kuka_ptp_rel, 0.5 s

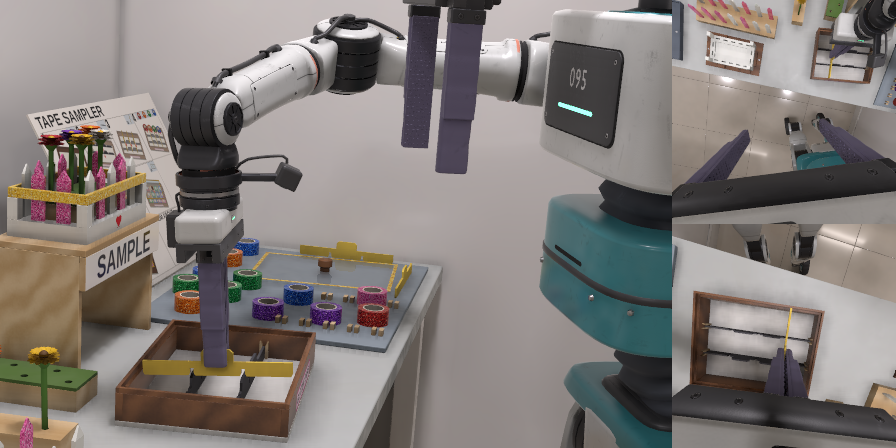R joints 93 8 -105 67 103 -80 -111, 515 -25 67, -8 2 -100, 23 97 0, 2. L joints 137 46 -102 112 -52 99 -114, 345 188 336, 0 0 -100, 0 -100 0, 128. Torso joints 399. Camera 557 1064 458, -15 -97 -21, -99 14 6

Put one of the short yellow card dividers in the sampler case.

R: PTP_REL {A1 0.25, A2 -0.63, A3 -2.28, A4 0.05, A5 -0.60, A6 2.46, A7 0.59}
R: GRIP(0.0)
L: PTP_REL {A1 -0.10, A2 -0.02, A3 -0.06, A4 -0.05, A5 -0.08, A6 -0.05, A7 -0.06}
